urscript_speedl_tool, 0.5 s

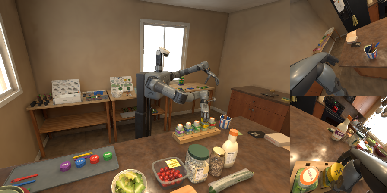R 530 570 1095, 1 100 0, -26 0 -96, 53, tips 17 11 123, 27 81 125, 6 81 125, -14 42 57. L 727 343 1491, 0 100 -1, -87 1 50, 96, tips 17 13 122, 29 -106 123, 6 -107 125, -18 -107 121. Base. Camera 701, 0 32 95, 100 -1 0

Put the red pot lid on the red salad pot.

speedl(in_tool([-0.079, 0.138, -0.072, 0.00, 0.00, -0.30]), a=5) # right
rq_move(43) # right
set_thumb([0.000, -0.025, 0.000]) # right
set_index([0.003, 0.028, 0.000]) # right
set_middle([0.000, 0.030, 0.000]) # right
set_ring([0.000, 0.000, 0.009]) # right
speedl(in_tool([0.000, 0.000, 0.000, 0.00, 0.00, 0.00]), a=5) # left
rq_move(0) # left
set_thumb([0.000, 0.000, 0.000]) # left
set_index([0.000, 0.000, 0.000]) # left
set_middle([0.000, 0.000, 0.000]) # left
set_ring([0.000, 0.000, 0.000]) # left
set_base([0.000, 0.000, 0.002])
